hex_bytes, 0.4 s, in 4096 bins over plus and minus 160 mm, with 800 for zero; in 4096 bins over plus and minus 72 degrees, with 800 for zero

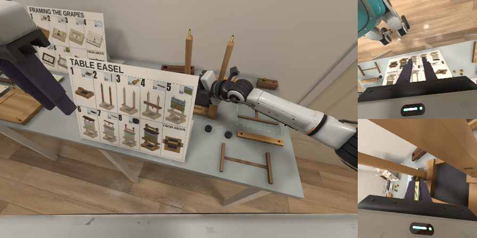R 31 436 501, -62 46 64, 49 86 -15, 13. L -240 218 195, 0 100 0, -96 0 29, 34. Base. Head 0 54. Camera 516, 0 81 59, 100 0 0

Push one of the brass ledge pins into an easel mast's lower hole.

80B8037FE8007FD801D0E800800800800800800BB5800800800800800
